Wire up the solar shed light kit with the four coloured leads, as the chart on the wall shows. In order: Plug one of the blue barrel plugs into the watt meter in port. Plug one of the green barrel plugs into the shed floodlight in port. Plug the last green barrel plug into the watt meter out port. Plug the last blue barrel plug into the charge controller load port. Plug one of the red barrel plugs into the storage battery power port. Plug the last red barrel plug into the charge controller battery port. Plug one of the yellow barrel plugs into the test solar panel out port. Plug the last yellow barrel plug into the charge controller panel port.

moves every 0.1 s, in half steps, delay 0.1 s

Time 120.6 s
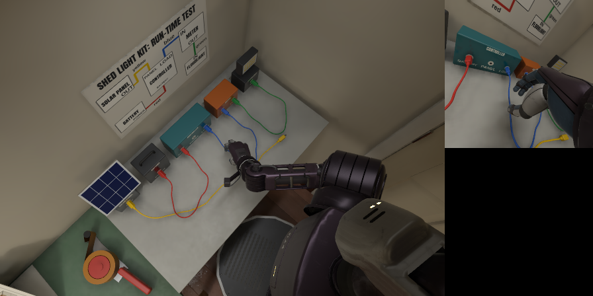C570 R507750330480596518475477594026t512520604i520559605m505559605r491534556l482533550e587700298

R570506532510480466500
R571506530510480466500
R571506530511480469500
R572504529511480469500
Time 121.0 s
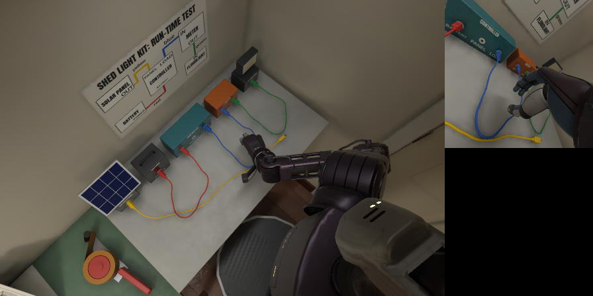C570 R522751336500597524458478588026t512520604i520559605m505559605r491534556l482533550e596692306

R571506530511480469500
R573506532514480468500e527448542
R569506529513480470500
R568506528513480470500
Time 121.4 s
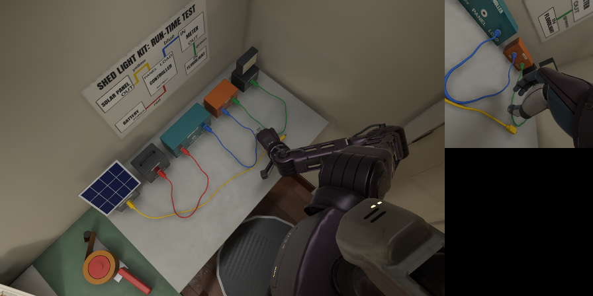C570 R538752343515593533442482579026t512520604i520559605m505559605r491534556l482533550e603683313

R561504524511482473500
R553504521510484478500
R542504516508488481500
R531504511507490486500
